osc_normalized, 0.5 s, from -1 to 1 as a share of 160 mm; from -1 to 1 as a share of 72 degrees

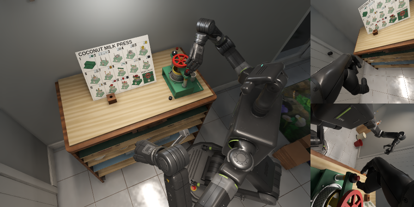R 393 -156 240, 37 20 -91, -47 88 1, 14, tips 15 27 124, 15 68 126, 6 43 74, -10 40 66, -22 40 59. L 374 369 253, -1 0 -100, -98 18 1, 21, tips 17 -22 107, 17 -72 108, 6 -43 74, -10 -40 66, -22 -39 60. Base. Camera 255 575 977, 23 -50 -83, -90 -43 1

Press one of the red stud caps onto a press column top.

[0.004, 0.007, 0.012, -0.056, 0.095, 0.001, 0.71, 0.000, 0.000, 0.000, 0.000, 0.000, 0.000, 0.000, 0.000, 0.000, 0.000, 0.000, 0.000, 0.000, 0.000, 0.000, 0.000, 0.000, 0.000, 0.000, 0.000, 0.000, 0.57, 0.000, 0.000, 0.000, 0.000, 0.000, 0.000, 0.000, 0.000, 0.000, 0.000, 0.000, 0.000, 0.000, 0.000, 0.000, 0.000, 0.000, 0.000]
